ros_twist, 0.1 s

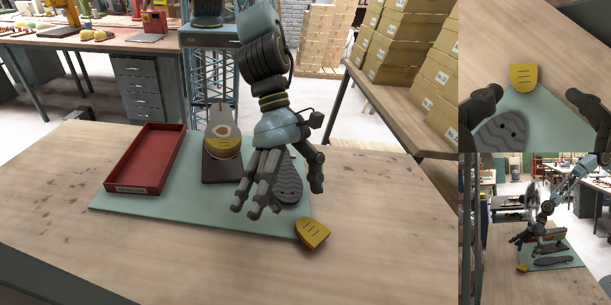R 977 329 107, 53 31 -79, 55 -83 5, 87, tips 0 -56 176, 30 121 160, 0 54 178, -30 125 157. Camera 1298 213 458, -78 -6 -62, -9 100 1

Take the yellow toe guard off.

twist: {linear: {x: -0.091, y: -0.140, z: 0.159}, angular: {x: 0.04, y: -0.05, z: -0.40}}
gripper: {position: 0.088}
thumb: {thumb_x: 0.000, thumb_y: 0.000, thumb_z: 0.000}
index: {index_x: 0.000, index_y: 0.000, index_z: 0.000}
middle: {middle_x: 0.000, middle_y: 0.000, middle_z: 0.000}
ring: {ring_x: 0.000, ring_y: 0.000, ring_z: 0.000}
